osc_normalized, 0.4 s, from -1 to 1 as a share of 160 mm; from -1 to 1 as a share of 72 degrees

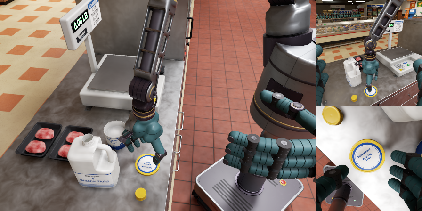R 726 -226 99, 0 0 -100, 14 -99 0, 95, tips 0 -63 232, 37 60 234, 0 60 234, -37 60 234. L 617 122 515, 30 -95 -7, -95 -30 -3, 202, tips 0 120 232, 37 -117 234, 0 -117 234, -37 -117 234. Camera 1040 294 921, -44 -60 -67, -81 59 0

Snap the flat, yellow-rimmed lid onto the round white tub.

[0.014, -0.003, -0.158, 0.000, 0.000, 0.000, 0.05, 0.000, 0.000, 0.000, 0.000, 0.000, 0.000, 0.000, 0.000, 0.000, 0.000, 0.000, 0.000, 0.000, -0.001, 0.000, 0.000, 0.000, 0.000, -1.00, 0.000, 0.000, 0.000, 0.000, 0.000, 0.000, 0.000, 0.000, 0.000, 0.000, 0.000, 0.000]
